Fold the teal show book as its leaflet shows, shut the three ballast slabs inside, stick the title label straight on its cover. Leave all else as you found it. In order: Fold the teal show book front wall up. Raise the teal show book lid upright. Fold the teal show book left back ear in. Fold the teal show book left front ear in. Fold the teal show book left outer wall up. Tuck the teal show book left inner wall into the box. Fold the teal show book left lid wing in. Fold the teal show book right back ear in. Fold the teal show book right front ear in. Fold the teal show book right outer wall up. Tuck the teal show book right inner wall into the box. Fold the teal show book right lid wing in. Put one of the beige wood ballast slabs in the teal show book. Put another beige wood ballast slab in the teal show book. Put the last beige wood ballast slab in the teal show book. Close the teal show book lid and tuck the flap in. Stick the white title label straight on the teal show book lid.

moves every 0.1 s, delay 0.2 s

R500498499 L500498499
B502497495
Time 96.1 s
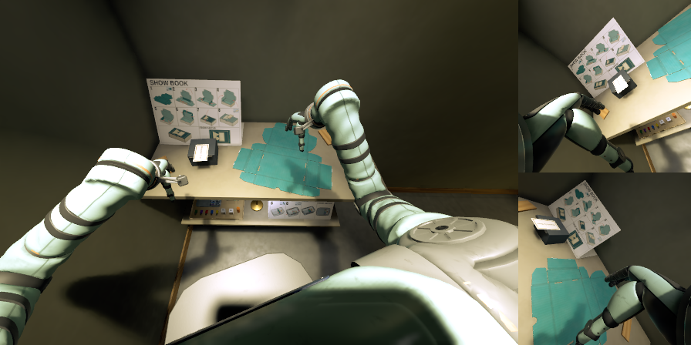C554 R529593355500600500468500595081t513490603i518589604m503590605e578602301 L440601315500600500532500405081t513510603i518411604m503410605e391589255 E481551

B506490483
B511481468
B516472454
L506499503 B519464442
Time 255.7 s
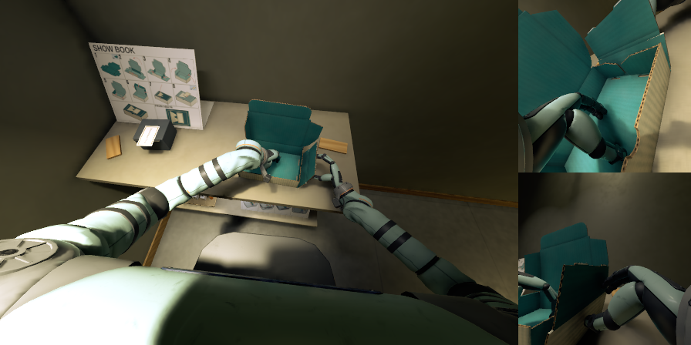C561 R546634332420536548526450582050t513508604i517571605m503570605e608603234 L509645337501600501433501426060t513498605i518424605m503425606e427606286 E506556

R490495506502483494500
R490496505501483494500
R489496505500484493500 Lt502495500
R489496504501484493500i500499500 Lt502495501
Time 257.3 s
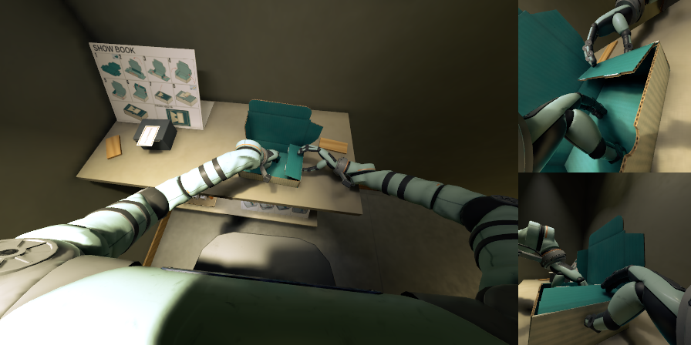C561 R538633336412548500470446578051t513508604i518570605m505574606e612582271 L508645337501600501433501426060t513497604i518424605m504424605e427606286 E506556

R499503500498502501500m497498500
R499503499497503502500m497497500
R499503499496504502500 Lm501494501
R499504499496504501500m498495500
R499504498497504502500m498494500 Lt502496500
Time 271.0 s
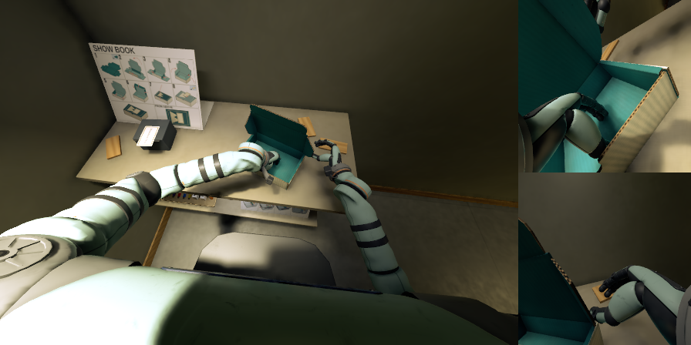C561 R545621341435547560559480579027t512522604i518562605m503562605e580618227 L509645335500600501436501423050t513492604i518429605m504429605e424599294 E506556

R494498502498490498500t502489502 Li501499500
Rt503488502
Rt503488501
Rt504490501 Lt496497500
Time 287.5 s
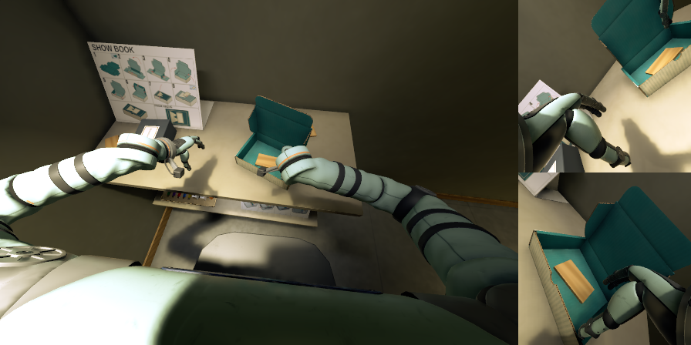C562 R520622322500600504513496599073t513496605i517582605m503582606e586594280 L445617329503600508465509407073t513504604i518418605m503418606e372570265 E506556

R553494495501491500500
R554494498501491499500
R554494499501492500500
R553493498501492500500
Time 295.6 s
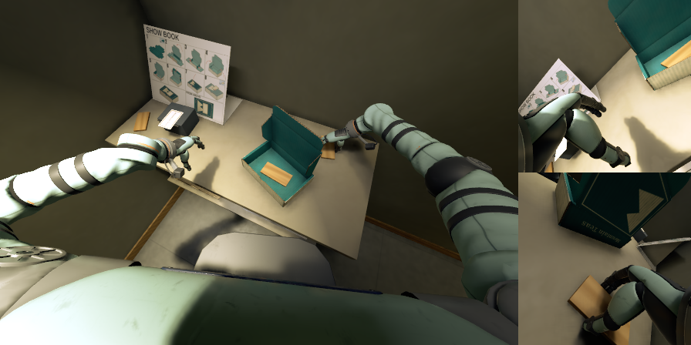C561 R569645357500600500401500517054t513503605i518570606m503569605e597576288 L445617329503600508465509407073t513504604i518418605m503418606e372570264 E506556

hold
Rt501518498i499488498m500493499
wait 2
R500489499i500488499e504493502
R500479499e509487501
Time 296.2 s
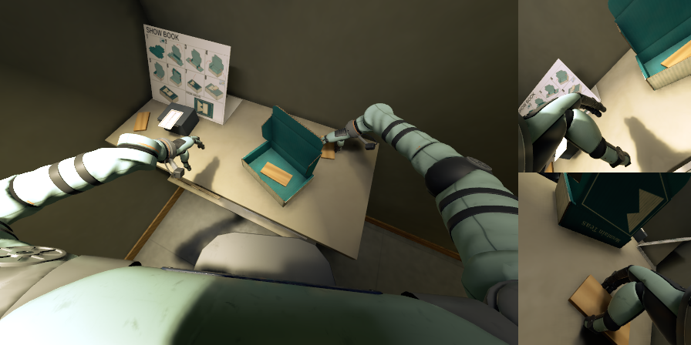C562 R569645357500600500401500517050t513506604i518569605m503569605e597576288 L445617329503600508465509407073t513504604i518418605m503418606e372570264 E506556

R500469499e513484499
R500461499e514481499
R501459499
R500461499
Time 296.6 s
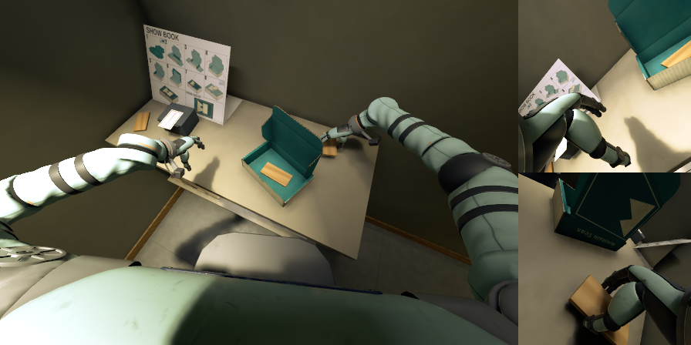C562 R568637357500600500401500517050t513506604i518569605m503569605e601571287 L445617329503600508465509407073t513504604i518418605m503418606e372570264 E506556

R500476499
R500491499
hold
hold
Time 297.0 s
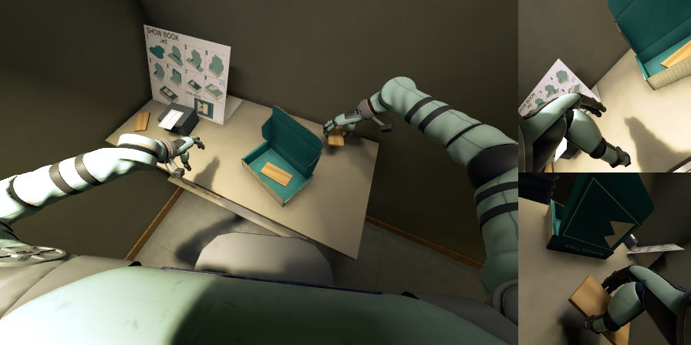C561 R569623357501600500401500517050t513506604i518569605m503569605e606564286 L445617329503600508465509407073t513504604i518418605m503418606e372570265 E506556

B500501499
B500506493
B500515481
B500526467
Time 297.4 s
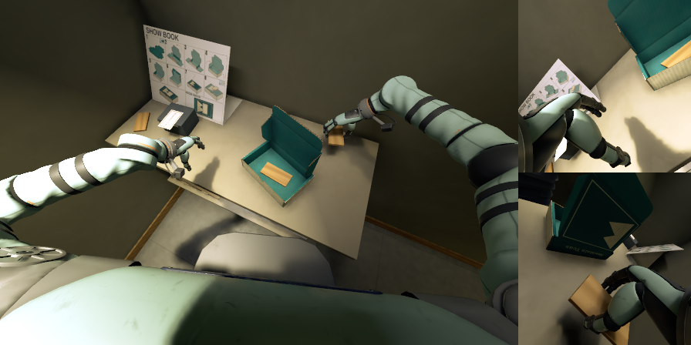C561 R568623357500600500401500517050t513506604i518569605m503569605e606564286 L445617329503600508465509407073t513504604i518418605m503418606e372570264 E506556

B500536454
B500544443
B500550435
B501555430
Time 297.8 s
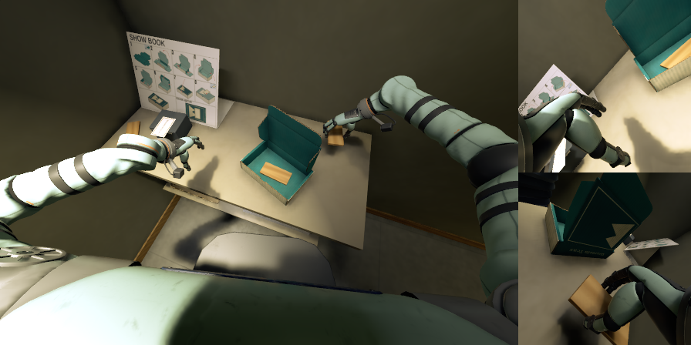C561 R568623357500600500401500517050t513506604i518569605m503569605e606564289 L444617329503600508465509407073t513504604i518418605m503418606e372570261 E506556

B502556428
B502556428
Rt500518499 B501553432
B501549438
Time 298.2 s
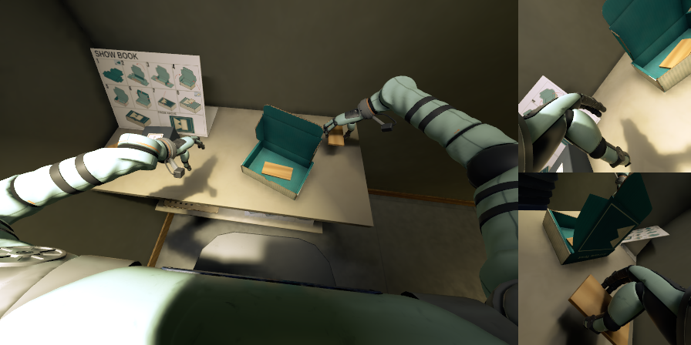C561 R569623357500600500401500517050t513506604i518569605m503569605e608564290 L445617330503600508465509407073t513504604i518418605m503418606e374570262 E506556

B500542446
B500533457
B500523471
B500512484
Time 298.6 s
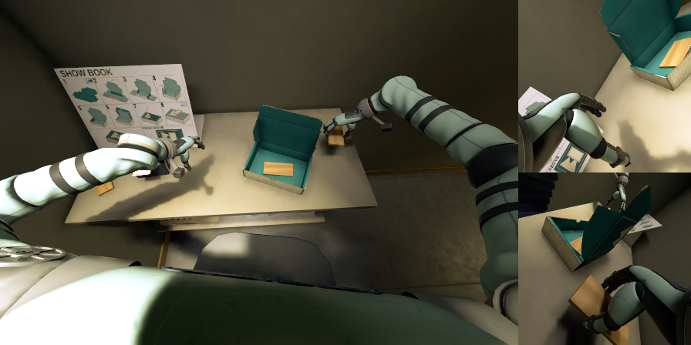C561 R569623357501600500401501517050t512506605i518568605m503569605e608564288 L445617329503600508465509407073t513504604i518418605m503418606e375570262 E506556

hold
hold
hold
hold
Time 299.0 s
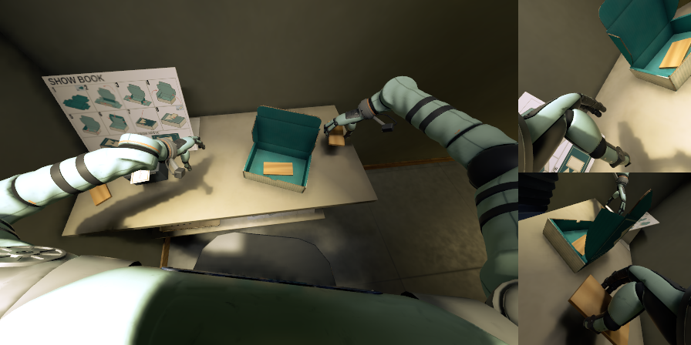C562 R569623357500600500401500517050t512506605i518568605m503569605e607564286 L445617329503600508465509407073t513504604i518418605m503418606e373570265 E506556

hold
hold
hold
hold
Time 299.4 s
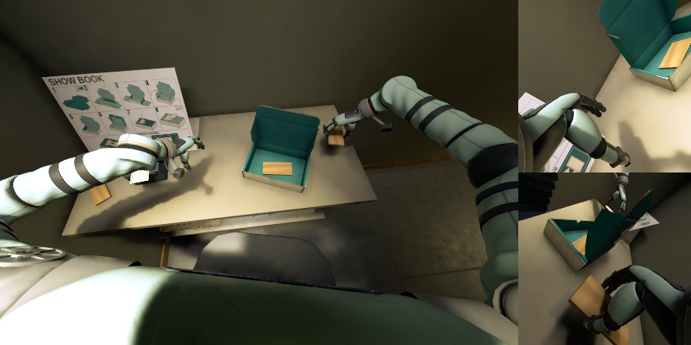C561 R569623357500600500401500517050t512506605i518568605m503569605e606564286 L445617329503600508465509407073t513504604i518418605m503418606e372570264 E506556

R497497477500508500500
R492495455500515500500
R490494446500517500500
R490495446500518501500
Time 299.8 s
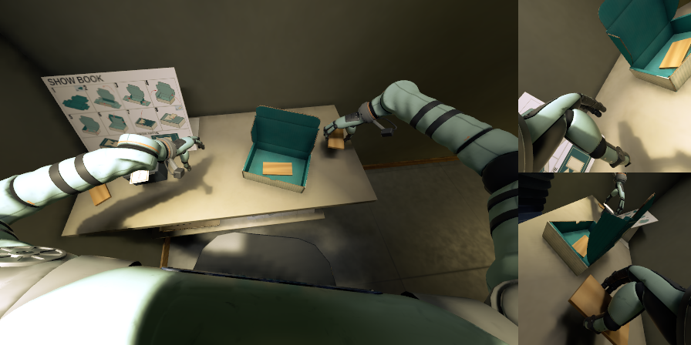C562 R567622350501600500403501525050t512506605i518568605m503569605e611563282 L445617329503600508465508407073t513504604i518418605m503418606e372570264 E506556

R490495447500518501500
R489495447499518501500
R487496448499518501500
R484497452499517501500
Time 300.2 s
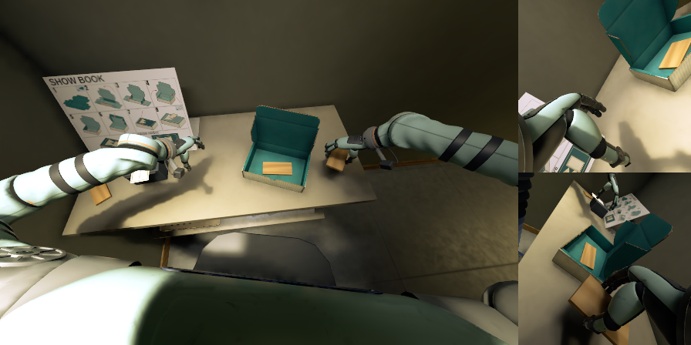C561 R563621328501600501414501551050t512506605i518568605m503569605e625556265 L445617330503600508465509407073t513504604i518418605m503418606e372570265 E506556

R471498467499515501500
R458501484500513501500
R451503499500511501500
R449504507500510500500
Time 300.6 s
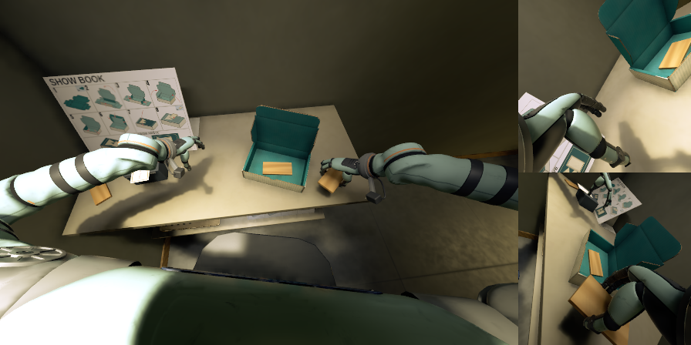C561 R552620311500600500429500570050t512506605i518568605m503569605e629554257 L445617330503600508465509407073t513504604i518418605m503418606e372570265 E506556

R451504513500509500500
R453504519500509500500
R458504526500508500500
R463504533501507500500
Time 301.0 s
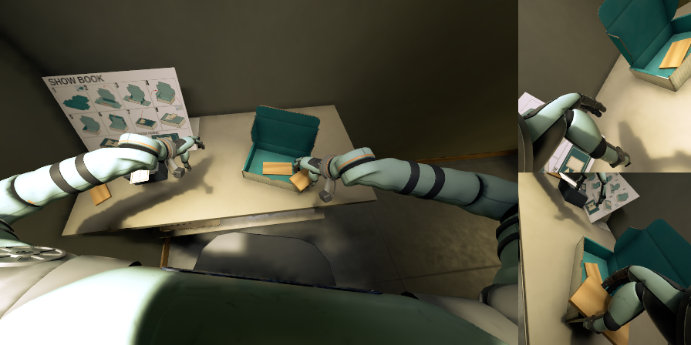C561 R531623315500600500440500580050t512506605i518568605m503569605e617571270 L445617329503600508465508407073t513504604i518418605m503418606e372570265 E506556

R465504537501507501500
R468504535500507501500
R481501521501505500500t502518498
R495499506
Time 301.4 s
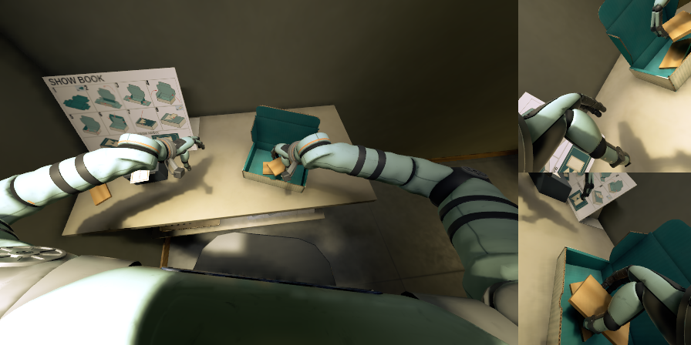C561 R514625330500600499450500586050t512506605i518568605m503569605e599580284 L445617329503600508465509407073t513504604i518418605m503418606e372570265 E506556

hold
hold
hold
hold
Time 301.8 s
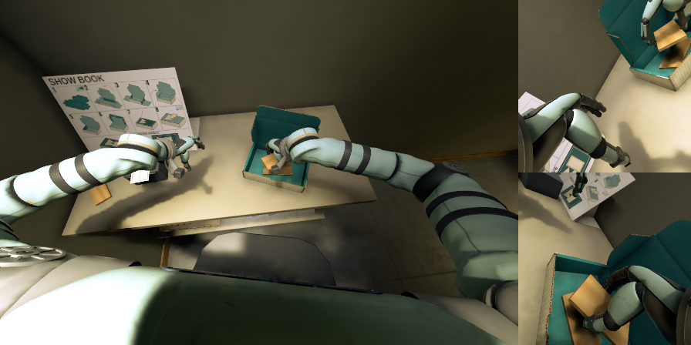C561 R511626334500600500453500588050t513506605i518568605m503569605e593581288 L445617329503600508465509407073t513504604i518418605m503418606e372570265 E506556

R501499500
R501499500
hold
hold
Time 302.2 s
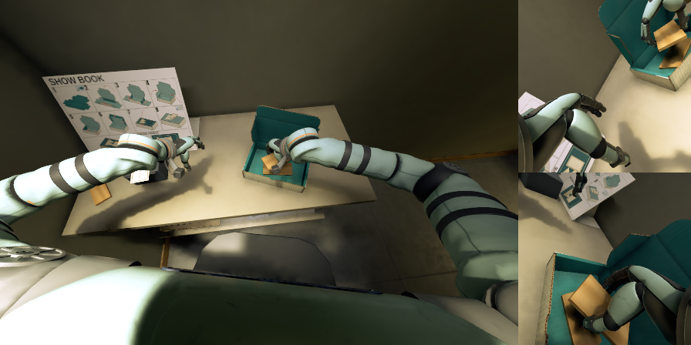C561 R511626334500600500452500588050t513506605i518568605m503569605e593581288 L445617329503600508465509407073t513504604i518418605m503418606e372570264 E506556

R501514499
R502529500
R502531500
R501526499
R501518498
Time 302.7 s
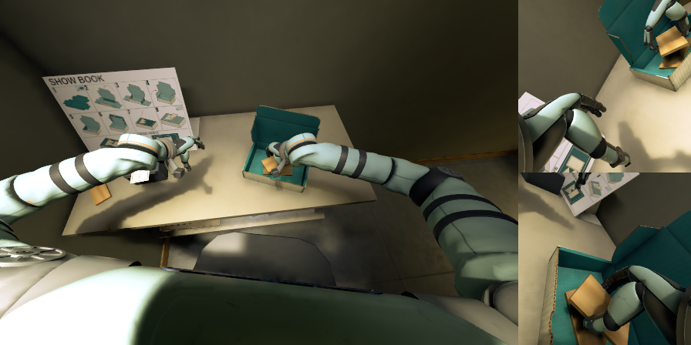C561 R511633334500600500452500588050t513506605i518568605m503569605e592584286 L445617329503600508465509407073t513504604i518418605m503418606e372570265 E506556

R501511499t500514499i499491499m500495499
R501505499t500505500i500497500m500498500
Rt500499500i500501500m500501500
Rt500499500m500502500
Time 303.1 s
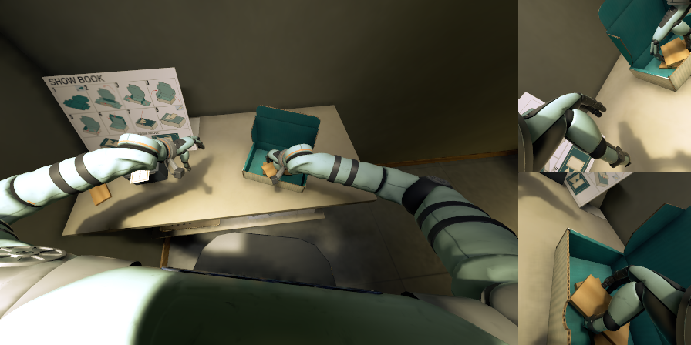C561 R511642334500600500452500588050t513506605i518568605m503569605e590589283 L445617329503600508465509407073t513504604i518418605m503418606e372570265 E506556

Rt500499500i500502500m500502500
Rt500498500i500503500m500503500
Rt500495500i500508500m500507500
Rt500493500i500511500m500511500
Rt500496500i500507500m500511500
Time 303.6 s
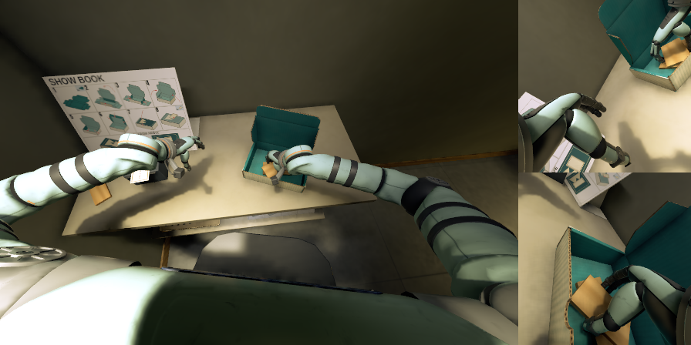C561 R511642334500600500452499588056t513503604i518571605m503572605e590589283 L445617329503600508465509407073t513504604i518418605m503418606e372570265 E506556

Rt500499500m500505500
Rm501500500
R500498499t500501500m500498500
Rm500498500
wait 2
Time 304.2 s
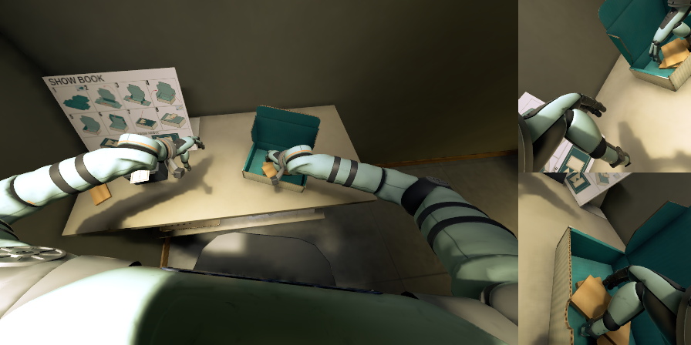C561 R511642334500600500452500588069t513498604i518580606m504581605e590589283 L445617329503600508465509407073t513504604i518418605m503418606e372570265 E506556

Le503510497
Le508527490
Le513539485
Re500496503 Le519544483
Le525546483
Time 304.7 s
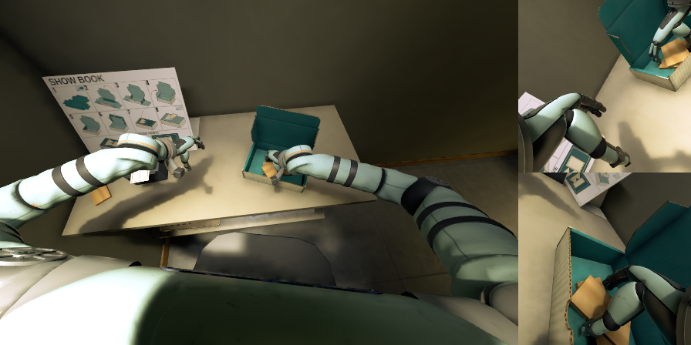C561 R511642334500600500452500588069t513499604i518580606m503580605e590589283 L445617329503600508465508407073t513504604i518418605m503418606e374575262 E506556

Le530545484
Le536544485
Le541541487
Le533529492
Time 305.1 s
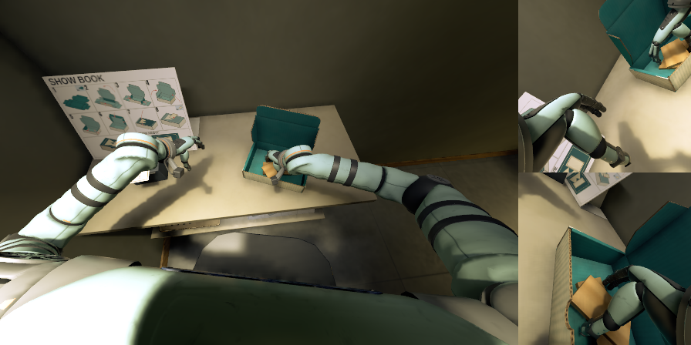C561 R511642334500600500452500588069t513499604i518580606m503580605e591588284 L445617329504600508465509407073t513504604i518418605m503418606e384595255 E506556

hold
hold
R500482499 L478497496501501503500t500501500i500498500m500498500
R502465498t500498500i500502500m500502500 L456496493502502505500t500504500i500496500m500495500e476485478
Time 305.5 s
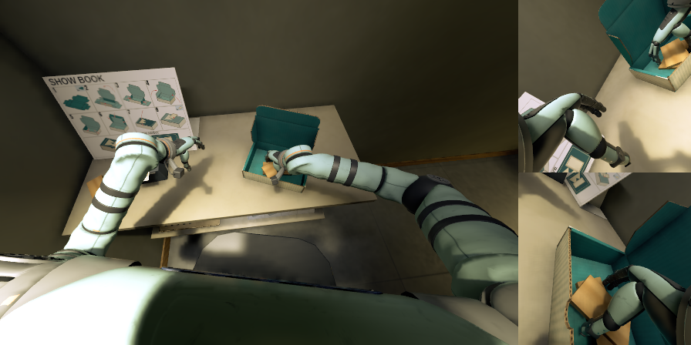C561 R511642334500600500452499588069t513499604i518580606m503580605e590588284 L445617329503600508465509407073t513504604i518418605m503418606e396607251 E506556

R509462493499502500500 L449495492502503505500i500496500e476483474
R517467487497505499500t500498500 L448495492501503506500t500503500i500497500e479481475
R528479480496507499500 L449495492501502506500e482481476
R536491475495509499500 L450495493502502506500e485483476
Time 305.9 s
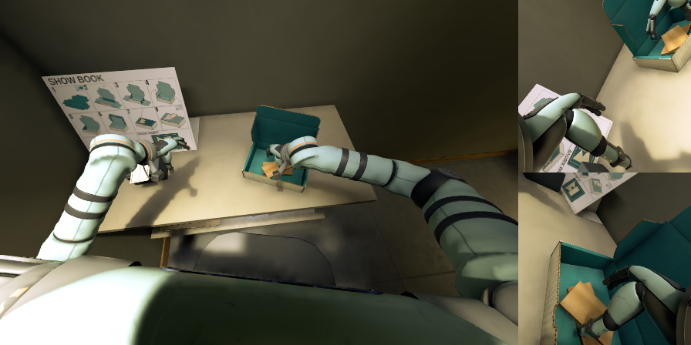C562 R513631333500600500454500589072t513497604i518582606m503581605e594583285 L429616327498599510462509408081t513507604i518414605m503414606e388601242 E506556

R540496473494510499500 L450496493502502506500e488485479
R540496473494510498500 L450496492502502506500e490486481
R539496473494510498500 L450499490501502506500e494489481
R540496473494511498500 L450504488501503507500e498493482
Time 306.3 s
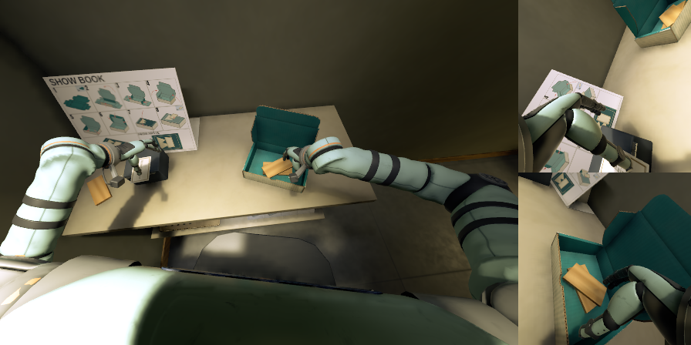C561 R527625323500600494465506594073t513497604i518582606m503582605e606579279 L406615325490599513458507410081t513508604i518415605m503413606e381594232 E506556

R542496476494511498500 L452510486502503507500e502498481
R543496480494511499500 L454515484502502506500e505501482
R546495486494511499500 L455517483501502506500e506502485
R547494493494510498500 L456517482501502506500e506503488
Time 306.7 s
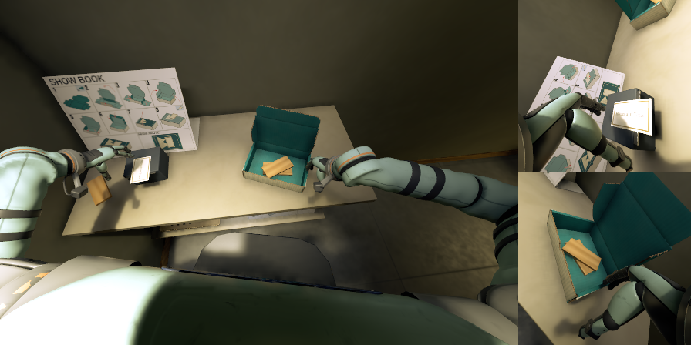C561 R545624312501599486481514597073t513496604i518582606m503582605e619572268 L383617320482597516453506412081t513508604i518415605m503413606e380590223 E506556

R548494497494510498500 L455518482502502506500e505503491
R544494499495510499500 L458517484501502506500e504503495
R527495499497506499500 L475509490500501505500
L492502496
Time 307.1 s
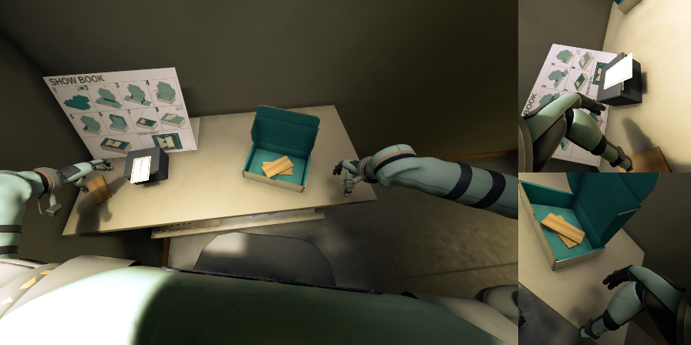C561 R565622308500597477497523597073t513496604i518582606m503582605e628559256 L362625313475595519450504414081t513508604i518415605m503413606e382591217 E506556

L500499499500500501500
L501499499
hold
hold
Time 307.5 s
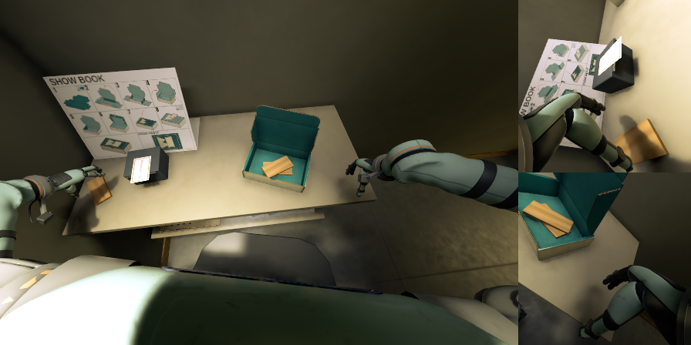C561 R572621308499597474502526597073t513496604i518582606m503582605e630555253 L356628310472594520448503414081t513508604i518415605m503413606e383592217 E506556

hold
L501498500
R500498498 L501497500
hold
hold
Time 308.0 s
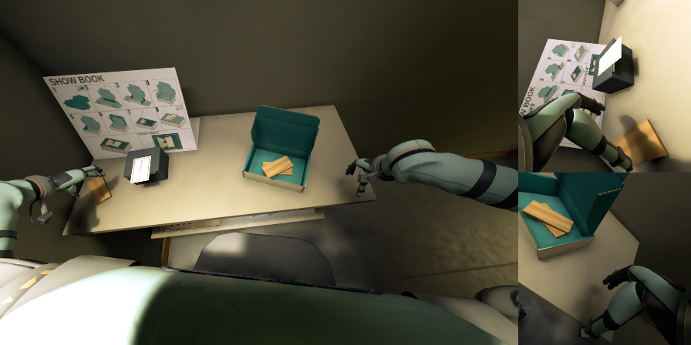C561 R572621308499597474502526597073t513496604i518582606m503582605e630555253 L356628310472594520449502414081t513508604i518415605m503413606e383592217 E506556

hold
L493514497
L486529496
R500499499 L489532497500499500500
L494528498
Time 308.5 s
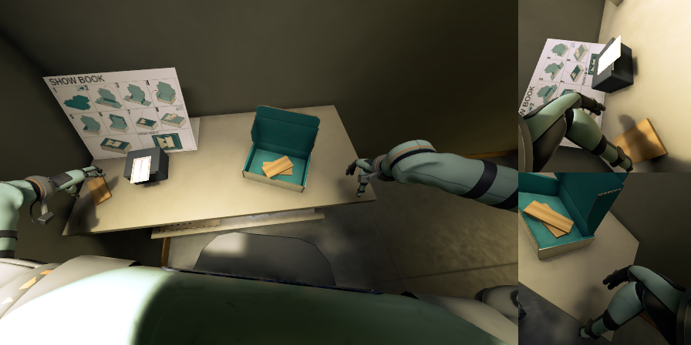C561 R572621308499597474502526597073t513496604i518582606m503582605e630555253 L354630310472594520448502414081t513508604i518415605m503413606e383593217 E506556

L498520499
L500513499
L501505499
L501500499
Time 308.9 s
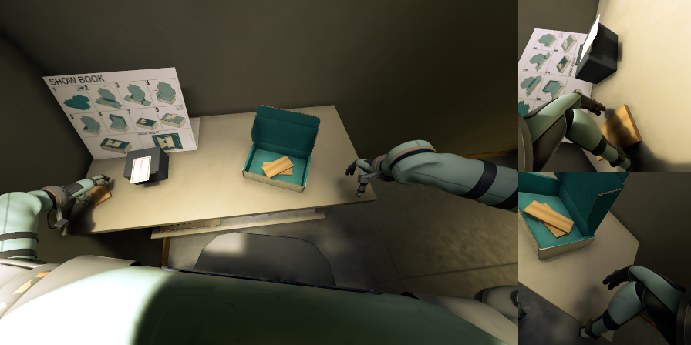C561 R572621308499597474502526597073t513496604i518582606m503582605e630555253 L351643309472594519449502414081t513508604i518415605m503413606e387597220 E506556

hold
Lt500495501i500501500m500502500
Lt500493501i500503500m500504500
Li500502500m500504500
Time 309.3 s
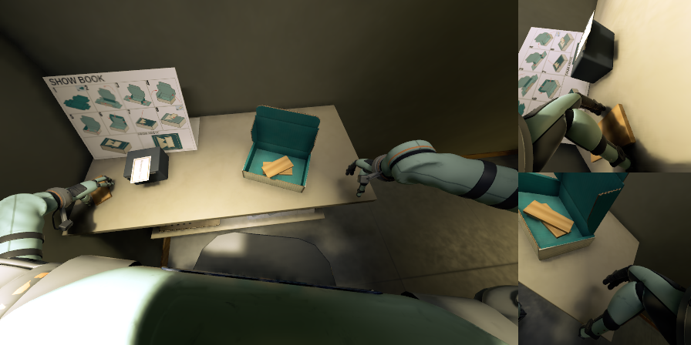C561 R572621308499597474502526597073t513496604i518582606m503582605e630555253 L351645309472594519449502414081t513508604i518415606m503413606e387598221 E506556

Lt500496500m500504500
Lt500497500m500504500
Lm500505500
Lt500497500i500492498m500505500
Lm500505500
